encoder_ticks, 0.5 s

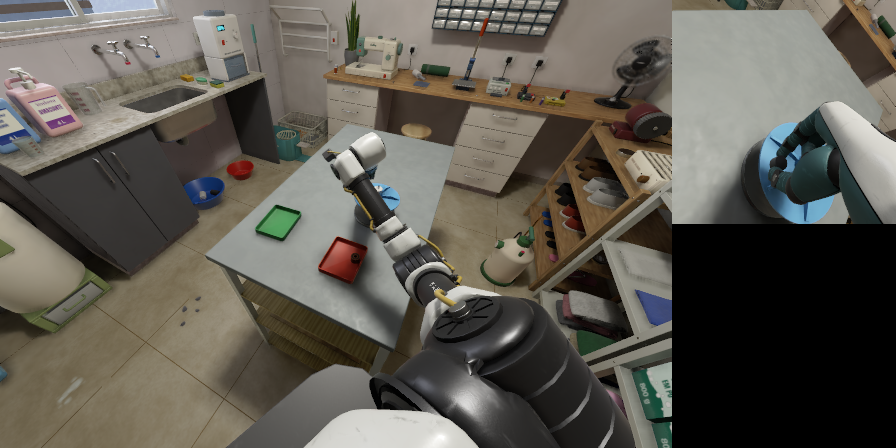R joints 29 35 89 11 -89 36, 524 -509 998, 0 0 -100, 74 -67 0, 3, tips 16 34 124, 15 61 125, 7 45 62, -10 42 56, -22 42 51. Torso joints 389. Base. Head -38 45. Camera 63 -55 1493, 55 -43 -72, -61 -79 1
2379,2445,3063,2171,1041,2459,3,16,34,124,15,61,125,7,45,62,-10,42,56,-22,42,51,389,0,0,2048,1617,2561

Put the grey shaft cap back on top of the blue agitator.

2405,2571,2951,2298,1122,2408,0,16,44,120,17,49,121,7,45,63,-10,43,55,-22,42,51,389,0,0,2048,1618,2561
